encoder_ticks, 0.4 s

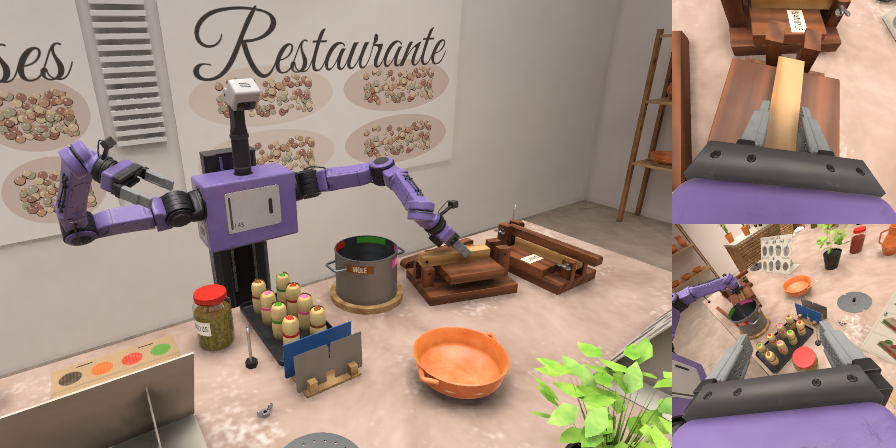R joints 147 95 81 108 107 91 -43, 418 -340 431, 56 72 -40, 75 -65 -11, 94. L joints 111 54 62 79 26 104 66, 619 516 131, 21 67 -71, 95 -30 0, 40. Torso joints 633. Base. Camera 1561 -490 752, -81 46 -37, 51 86 -3
3717,3129,2970,3276,3268,3081,1563,94,3308,2667,2750,2950,2345,3234,2796,40,633,0,0,2048

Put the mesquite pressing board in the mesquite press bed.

3718,3132,2971,3277,3267,3083,1562,94,3296,2668,2749,2957,2339,3227,2814,1,633,0,0,2048
